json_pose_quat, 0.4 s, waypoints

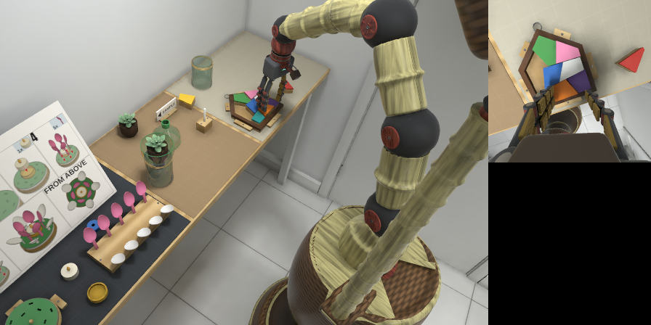R 605 -167 66, 2 0 -100, -4 -100 0, 68. Camera -65 672 950, 44 -49 -76, -66 -75 10
{"arm": {"position": [0.605, -0.167, 0.066], "rotation": [0.001, -1.000, 0.022, -0.008], "gripper": 0.068}}

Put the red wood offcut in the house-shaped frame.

{"arm": {"position": [0.630, -0.229, 0.086], "rotation": [-0.042, -0.981, -0.172, -0.077]}}
